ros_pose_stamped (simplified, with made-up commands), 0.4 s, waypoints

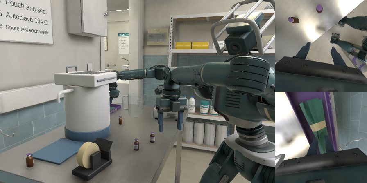R 544 -615 55, 24 -18 -95, 74 -60 30, 24. L 384 24 104, 0 -1 -100, -100 0 0, 70. Base. Camera 724 715 379, -28 -94 -17, -96 28 1
right_pose: {position: {x: 0.5436, y: -0.6154, z: 0.0552}, orientation: {x: 0.893, y: 0.425, z: 0.070, w: 0.134}}
right_gripper: {position: 0.0240}
left_pose: {position: {x: 0.3836, y: 0.0244, z: 0.1036}, orientation: {x: 0.708, y: -0.706, z: 0.002, w: 0.005}}
left_gripper: {position: 0.0695}
base: {forward: 0.0000, left: 0.0000, turn_left: 0.000}

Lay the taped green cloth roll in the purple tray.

right_pose: {position: {x: 0.4887, y: -0.5518, z: 0.1753}, orientation: {x: 0.893, y: 0.425, z: 0.067, w: 0.131}}
left_pose: {position: {x: 0.3836, y: 0.0242, z: 0.1035}, orientation: {x: 0.708, y: -0.706, z: 0.002, w: 0.005}}
